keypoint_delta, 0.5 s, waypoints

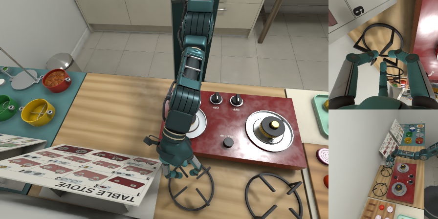R 20 565 104, 24 91 -33, 81 0 59, 27, tips 0 -22 152, 19 11 152, -19 11 152. Base. Camera 654, -7 87 49, 100 8 0

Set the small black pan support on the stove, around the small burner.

R500522500512500509488500492t500509500i493496500m507496500 B500500500
